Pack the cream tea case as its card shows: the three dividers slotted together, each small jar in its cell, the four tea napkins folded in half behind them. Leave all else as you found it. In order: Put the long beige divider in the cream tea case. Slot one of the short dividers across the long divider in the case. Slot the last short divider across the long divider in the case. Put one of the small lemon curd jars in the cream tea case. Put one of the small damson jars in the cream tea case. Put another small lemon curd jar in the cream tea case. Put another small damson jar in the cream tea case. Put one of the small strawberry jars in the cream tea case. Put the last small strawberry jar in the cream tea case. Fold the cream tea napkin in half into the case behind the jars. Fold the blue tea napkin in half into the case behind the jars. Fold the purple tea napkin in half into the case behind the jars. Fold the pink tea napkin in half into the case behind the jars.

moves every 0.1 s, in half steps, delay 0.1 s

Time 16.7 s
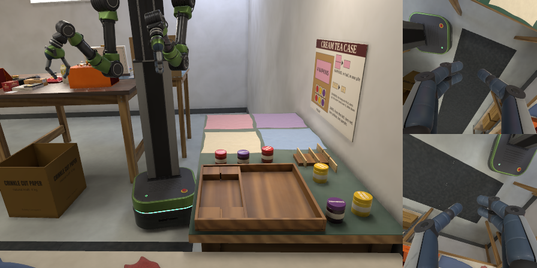C521 R313547605500600500588500548025t500478646i512521647m488521647e360549670 L448542580500600500523500403025t500522646i512480647m488480647e462542661

B544464547
B546462549
B548460551
B550459554
B554457557
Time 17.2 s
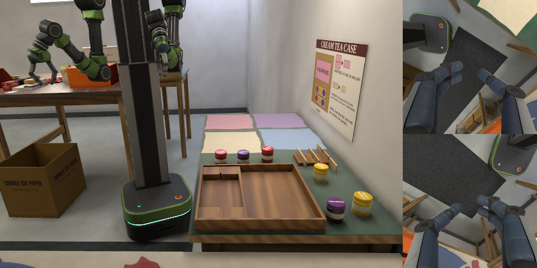C521 R318547562500600500578500563025t500478646i512521647m488521647e353549633 L455542561500600500539500408025t500522646i512480647m488480647e455542643

B556455559
B556455559
B557454560
B558453561
B558452562
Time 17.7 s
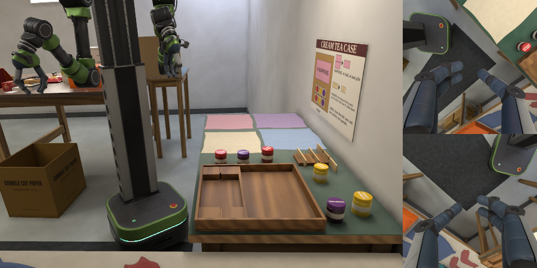C521 R335548510501600500563499578025t500478646i512521647m488521647e354549587 L470542539500600500558500419025t500522646i512480647m488480647e452542618

B559452563
B560451562
B562452565
B561452564
B560452563
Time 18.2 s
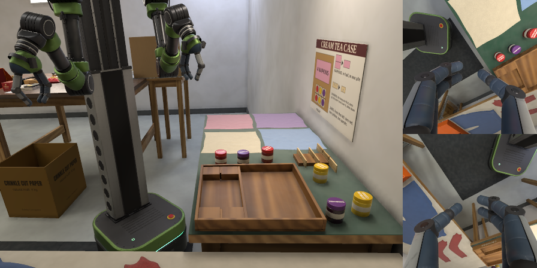C521 R367547462500600500543500590025t500478646i512521647m488521647e367549540 L491542521499600500575500434025t500522646i512480647m488480647e454542593

B558452562
B557454561
B556455561
B557455560
B555456558
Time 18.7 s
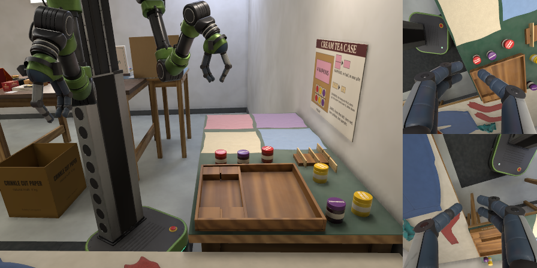C521 R411547416500600500519500598025t500478646i512521647m488521647e394549490 L516542504500600500589500455025t500522646i512480647m488480647e464542565

B552458555
B549459553
B548461551
B546463549
B543464547
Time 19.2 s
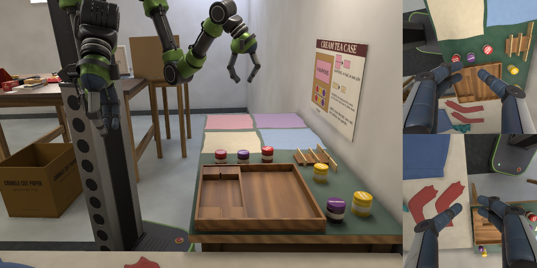C521 R454547391500600500499500600025t500478646i512521647m488521647e422549460 L539542498500600500597500474025t500522646i512480647m488480647e476542547

B540466544
B538468541
B535471537
B531474534
B528477531
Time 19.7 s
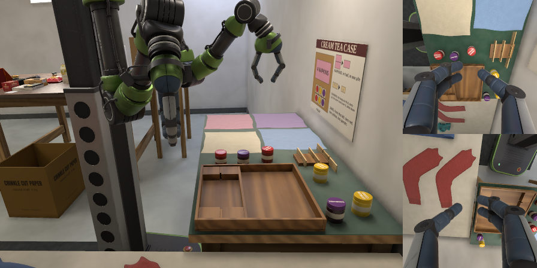C521 R487547378500600500485500599025t500478646i512521647m488521647e442549444 L557542496500600500599500488025t500522646i512480647m488480647e485542537

B525479527
B521480523
B517483519
B514487516
B511491512
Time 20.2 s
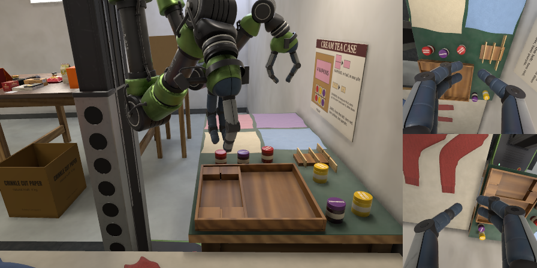C521 R511548370500600501475499597025t500478646i512521647m488521647e458549434 L569542494500600500600500497025t500522646i512480647m488480647e491543530

B508494509
hold
hold
hold
hold
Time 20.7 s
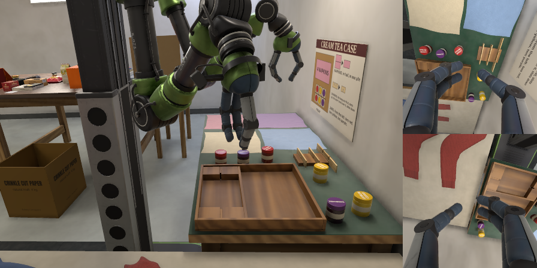C521 R517547371500600500473500596025t500478646i512521647m488521647e462549432 L571542497500600500600500500025t500522646i512480647m488480647e493543528

hold
hold
hold
R498500502
hold
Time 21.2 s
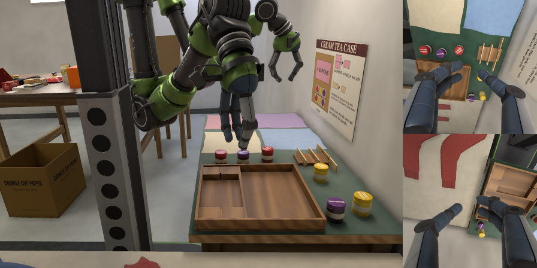C521 R516547371500600500473500596025t500478646i512521647m488521647e462549432 L571542496500600500600500500025t500522646i512480647m488480647e493543528

hold
hold
hold
L500508502t500497499i500502499m500502499
L506518499t500493498i500505499m500505499
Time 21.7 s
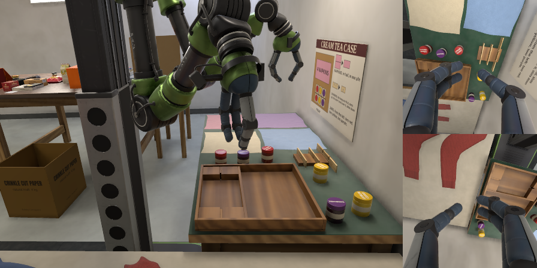C521 R516547371500600500473500596025t500478646i512521647m488521647e462549432 L571542496500600500600500500025t500522646i512480647m488480647e493543528

L514532497500500498500t500497499i500502499m500502499
L521544493t500494498i500505499m500505499
L529560492499502496500t500502501i500499501m500499501
L536572488499502494500
L544586487501502494500
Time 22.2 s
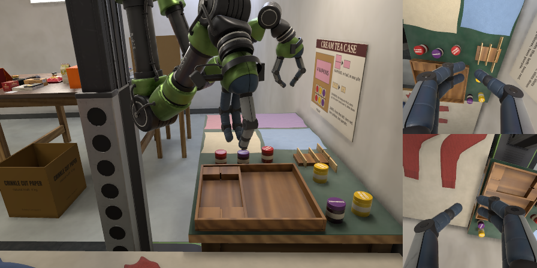C521 R516547371500600500473500596025t500478646i512521647m488521647e462549432 L574548495501600500600499500015t500516644i512484646m488484646e492543529

L548594484500502492500
L552600483500502492500
L552604483498502492500
L554604483498502492500
L554604484498502492500
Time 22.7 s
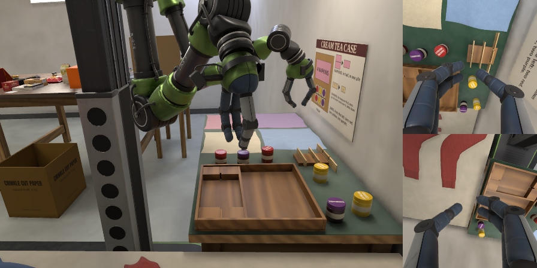C521 R516547371500600500473500596025t500478646i512521647m488521647e462549432 L585566492505600500600495499020t500519645i512482647m488482647e491544530

L554602484498502492500
L552602485500502492500
L550596483500502492500
L546588484500502492500
L538574488
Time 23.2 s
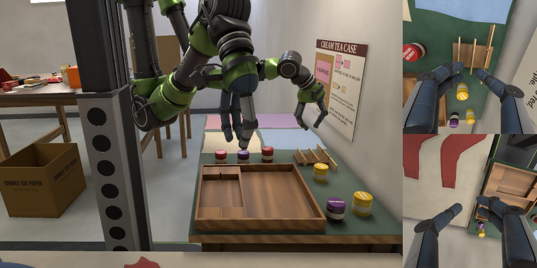C521 R516547371500600500473500596025t500478646i512521647m488521647e462549432 L597588488509600500600491497020t500519645i512482647m488482647e495542528

L531562491499502494500
L523546493
L516534497
L508518498
hold
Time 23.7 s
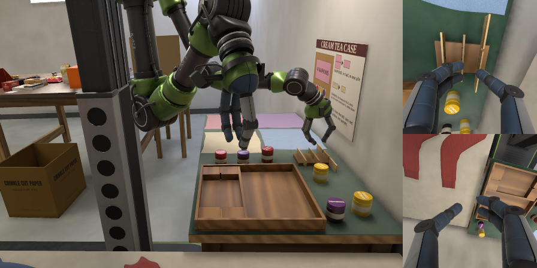C521 R516547371500600500473500596025t500478646i512521647m488521647e462549432 L603599486511599500599489496020t500519645i512482647m488482647e499540527

L498504500500500498500
hold
hold
hold
hold
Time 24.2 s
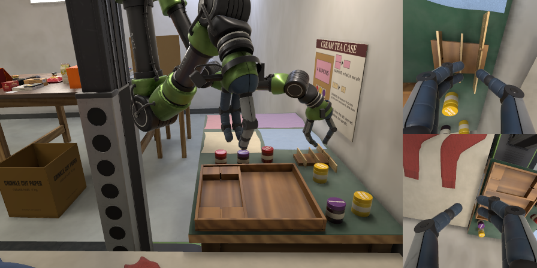C521 R516547371500600500473500596025t500478646i512521647m488521647e462549432 L603600486512599500599488496020t500519645i512482647m488482647e499540527

hold
L497502503
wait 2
L502506502
L511512502
L519522502
L525530503
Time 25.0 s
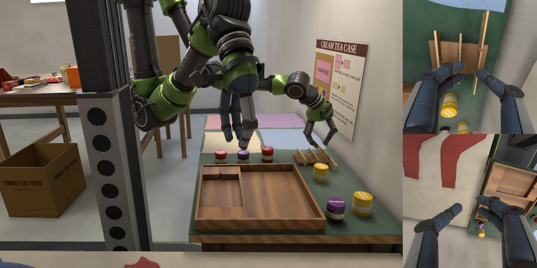C521 R516547371500600500473500596025t500478646i512521647m488521647e462549432 L604601486512599500599488496020t500519645i512482647m488482647e500540526

L527532502
L525534501
L519530502
L511528502
L505524503
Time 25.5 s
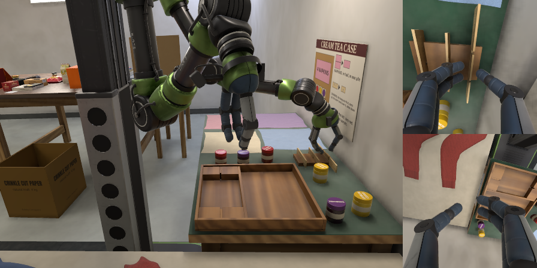C521 R516547371500600500473500596025t500478646i512521647m488521647e462549432 L610608486512599500599488496020t500519645i512482647m488482647e506536524

L500524502
L498522502
L498518502
L497512503
L497506503
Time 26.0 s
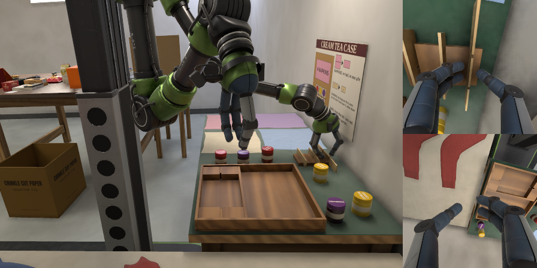C521 R516547371500600500473500596025t500478646i512521647m488521647e462549432 L611612486512599500599488496020t500519645i512482647m488482647e508535523

hold
hold
hold
Lt500495500i500505500m500505500
hold
Li500505500m500505500
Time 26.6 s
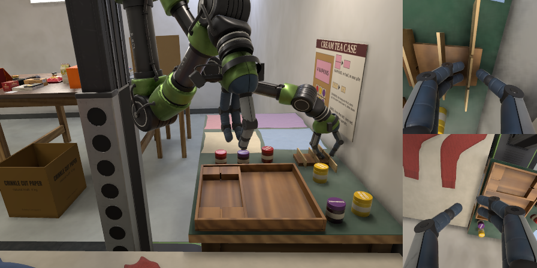C521 R516547371500600500473500596025t500478646i512521647m488521647e462549432 L611613486512599500599488496016t500517645i512484647m488484647e509535523

Lt500495500i500505500m500505500
Lt500495500i500505500m500505500
Li500505500m500505500
Lt500495500i500505500m500505500
Lt500495500i500505500m500505500
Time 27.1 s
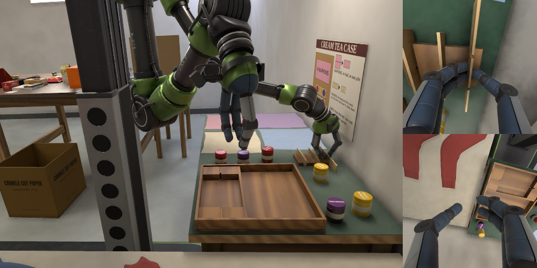C521 R516547371500600500473500596025t500478646i512521647m488521647e462549432 L611613486512599500599488496003t500511645i512491646m488491646e509535523

Lt500498499i500501499m500501499
Lt500495497i500504498m500504498
Lt500491495i500507497m500507497
Lt500490495i500507497m500507497
Li500508497m500508497
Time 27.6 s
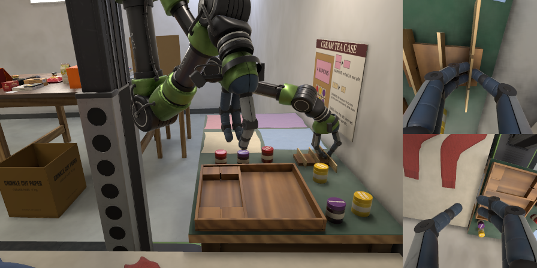C521 R516547371500600500473500596025t500478646i512521647m488521647e462549432 L611613486512599500599488496000t500509645i512492646m488492646e509535523

hold
hold
L497494503
L497486503
L497480503
L495476503
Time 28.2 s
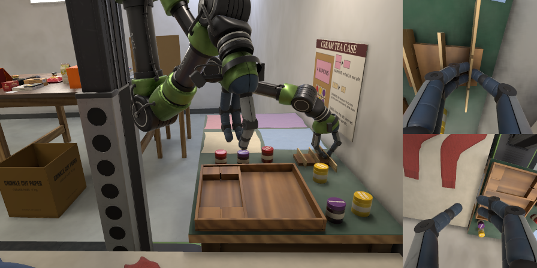C521 R516547371500600500473500596025t500478646i512521647m488521647e462549432 L610612486512599500599488496000t500509645i512492646m488492646e508535523

L493474504
L488472502500502500500
L482468504
L478466503
L478468503
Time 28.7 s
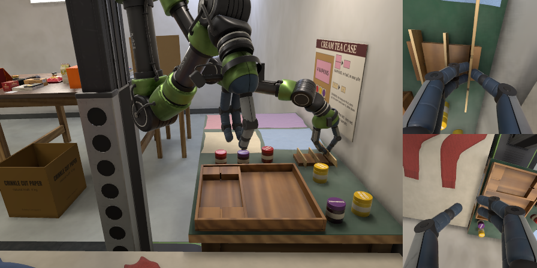C521 R516547371500600500473500596025t500478646i512521647m488521647e462549432 L609607486512599500599488496000t500509644i512492646m488492646e505537525

L482474502
L486484503
hold
hold
hold
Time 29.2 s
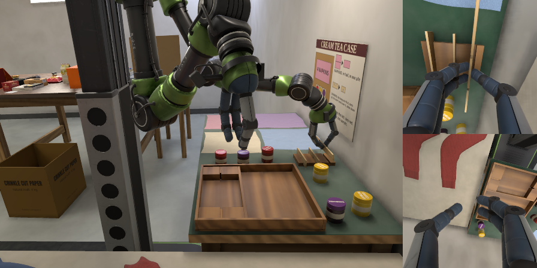C521 R516547371500600500473500596025t500478646i512521647m488521647e462549432 L607603486512599499599488495000t500509644i512492646m488492646e502539526

hold
L488496501
L479490498
L464480495500500502500
L451472492
L434466485499500504500
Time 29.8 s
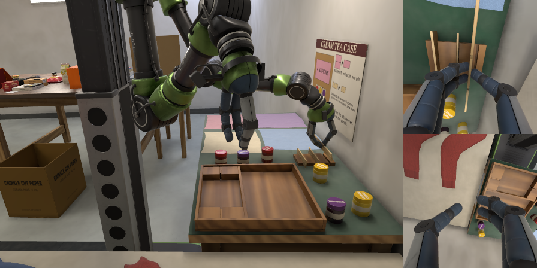C521 R516547371500600500473500596025t500478646i512521647m488521647e462549432 L604601485512599500599488495000t500509644i512492646m488492646e499540526

L418464481499500506500
L404466471499500506500
L394472461500500508500
L390482452500500508500t500492497i500509496m500509496
L388490446502500508500
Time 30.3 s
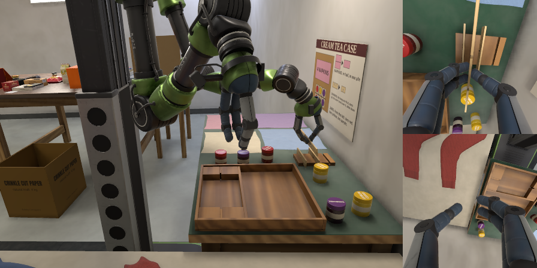C521 R516547371500600500473500596025t500478646i512521647m488521647e462549432 L587594480508600499600492495000t500509644i512492646m488492646e488545528

L388498444502500508500
L388500442500500510500
L390502442500500510500
L390502442500500510500
L390502442500500508500
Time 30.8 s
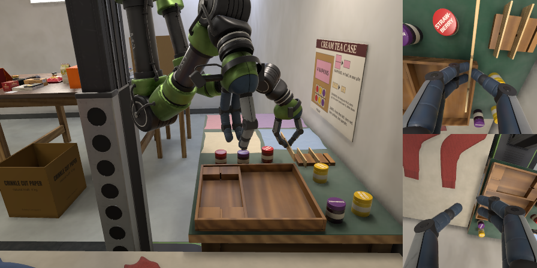C521 R516547371500600500473500596025t500478646i512521647m488521647e462549432 L567593469503600500600497496000t500509645i512493646m488492646e481546529

L388504442500500508500
L389502440500500508500
L390502442500500510500
L394502445
L401502449500500508500
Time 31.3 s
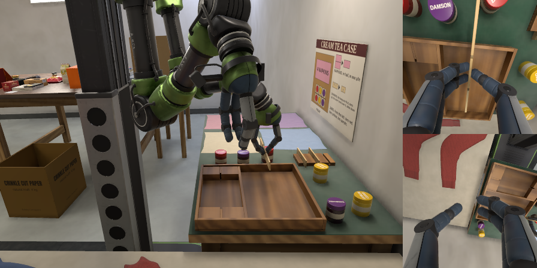C521 R516547371500600500473500596025t500478646i512521647m488521647e462549432 L545594457498600500600502496000t500509645i512493646m488492646e476547528

L415502457
L429502464501500506500
L447502472501500506500
L461502480
L475500489
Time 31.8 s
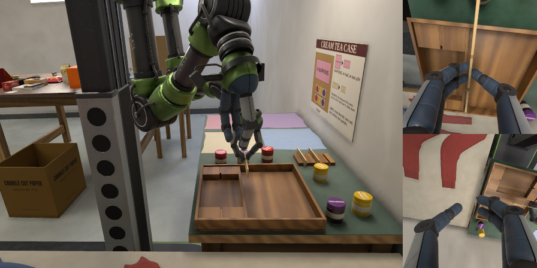C521 R516547371500600500473500596025t500478646i512521647m488521647e462549432 L528594448494600501600506496000t500509645i512493646m488492646e473547525

hold
hold
hold
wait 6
L491504498
L486508491
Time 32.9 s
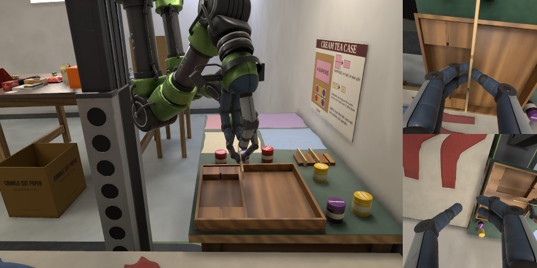C521 R516547371500600500473500596025t500478646i512521647m488521647e462549432 L526594446493600500600507496000t500509645i512493646m488492646e473547525

L475512481
L466516473
L455520462
L446524456
L443524455
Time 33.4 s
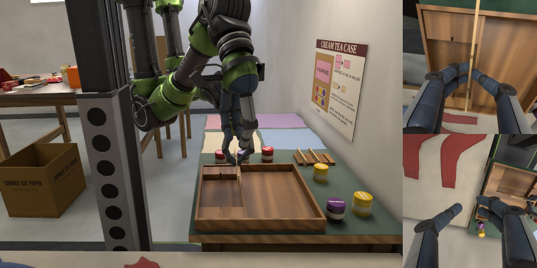C521 R516547371500600500473500596025t500478646i512521647m488521647e462549432 L522596442493600501600507496000t500509645i512493646m488492646e472546522

L445524454498500500500
L451524459
L458522468
L471522478
L481522486
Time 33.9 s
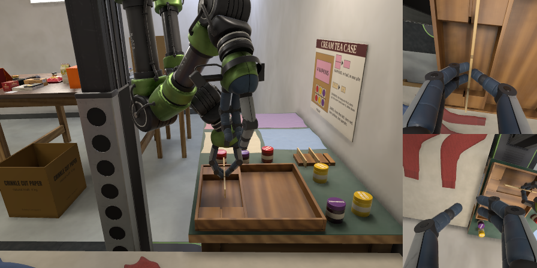C521 R516547371500600500473500596025t500478646i512521647m488521647e462549432 L511601433493600500600507496000t500509645i512493646m488492646e471545517

L489524494
L493522497
L496516501
hold
Lt500493497
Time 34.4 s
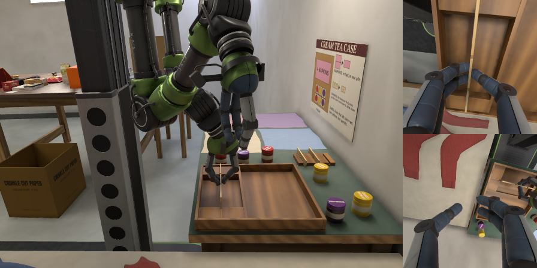C521 R516547371500600500473500596025t500478646i512521647m488521647e462549432 L510605431492600500600508496000t500509645i512493646m488492646e471544516

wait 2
L496506501
L496508501
L496510501
L496510501
L498510502
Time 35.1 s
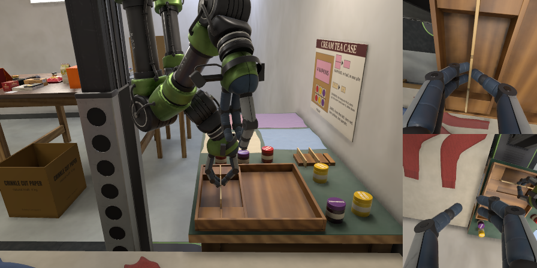C521 R516547371500600500473500596025t500478646i512521647m488521647e462549432 L510606431492600500600508496000t500509645i512493646m488493646e471544515

L498510502
L498510502
L498510502
L497508503
hold
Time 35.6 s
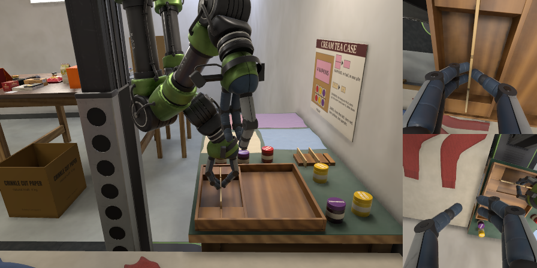C521 R516547371500600500473500596025t500478646i512521647m488521647e462549432 L510608431492600500600508496000t500509645i512493646m488493646e471544515

hold
hold
L498506500
L498510500
L498514500
L498514502
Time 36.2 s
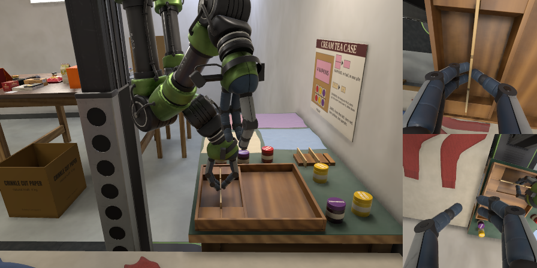C521 R516547371500600500473500596025t500478646i512521647m488521647e462549432 L510609431492600500600508496000t500509645i512493646m488493646e471544515

L498516502
L498516502
L498516502
L498514500
hold
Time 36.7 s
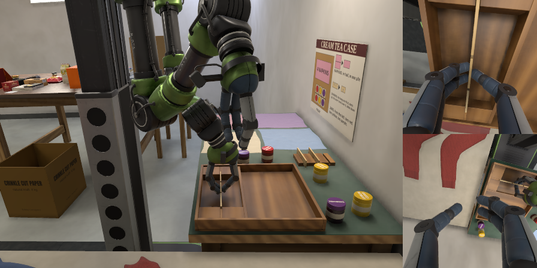C521 R516547371500600500473500596025t500478646i512521647m488521647e462549432 L510612431492600500600508496000t500509645i512493646m488493646e471544515

L497506503
L497506503
L497506503502498500500
hold
hold
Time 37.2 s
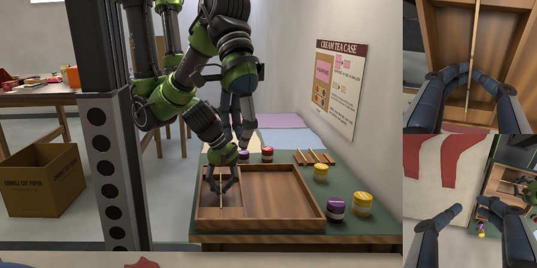C521 R516547371500600500473500596025t500478646i512521647m488521647e462549432 L510613431493600500600507496000t500509645i512493646m488493646e471544515

L497506503500500500500
Lt500497499i500504498m500504498
Lt500499500i500501500m500501500
Lt500501500i500498500m500498500
Lt500503500i500497500m500497500
Lt500504500i500496500m500496500
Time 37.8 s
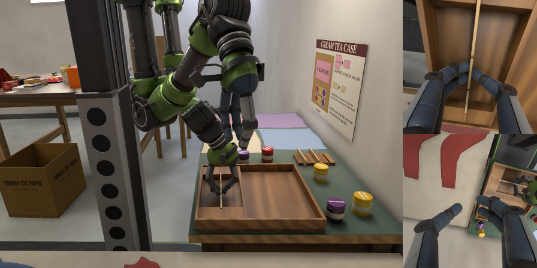C521 R516547371500600500473500596025t500478646i512521647m488521647e462549432 L510613431493600500600507496001t500510645i512492646m488492646e471544514

Lt500509500i500491500m500491500
Lt500509500i500489500m500490500
Lt500507500m500491500
hold
L498500502
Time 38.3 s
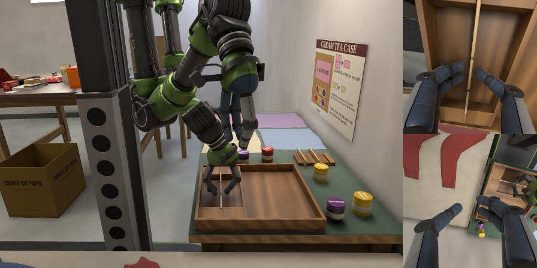C521 R516547371500600500473500596025t500478646i512521647m488521647e462549432 L510613431493600500600507496022t500520645i512481646m488482646e471544514

Lt500501500
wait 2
L498492502
L497482503
L497468503
L496460501
